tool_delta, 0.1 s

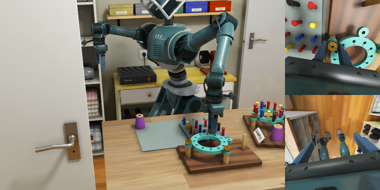R -258 433 1652, 0 100 0, -40 0 92, 110. L 281 573 1088, 0 100 0, 7 0 -100, 33. Base. Camera 673, -1 36 93, 100 3 0

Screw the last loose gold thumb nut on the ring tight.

R500500500 L500500500500500466500
